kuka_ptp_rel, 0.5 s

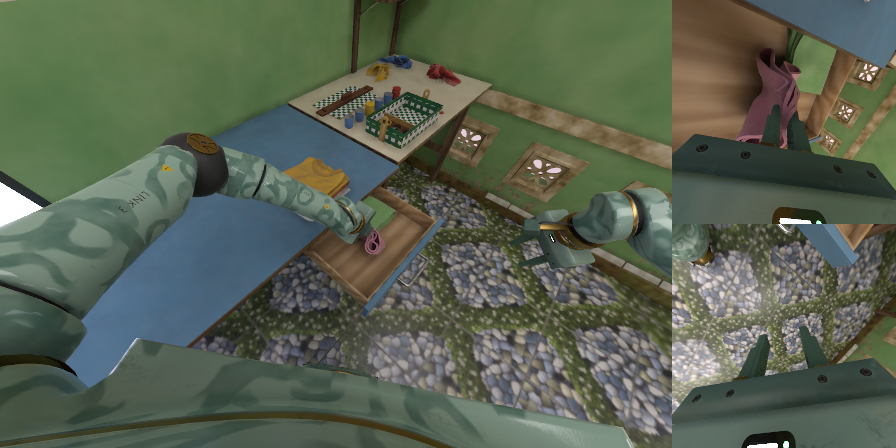R joints 37 66 -40 104 -142 92 -103, 460 -394 888, 20 6 -98, 95 25 21, 42. L joints 86 7 -126 80 49 -39 -2, 542 -21 798, 48 -32 -82, 68 -46 58, 10. Torso joints 344. Base. Head 9 54. Camera 136 11 1370, 58 9 -81, 15 -99 0

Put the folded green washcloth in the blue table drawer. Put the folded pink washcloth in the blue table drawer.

R: PTP_REL {A1 -0.03, A2 -0.07, A3 -0.03, A4 -0.09, A5 -0.03, A6 -0.05, A7 -0.02}
L: PTP_REL {A1 -3.94, A2 3.89, A3 0.82, A4 4.46, A5 -4.25, A6 -3.54, A7 2.31}
L: GRIP(5.6)
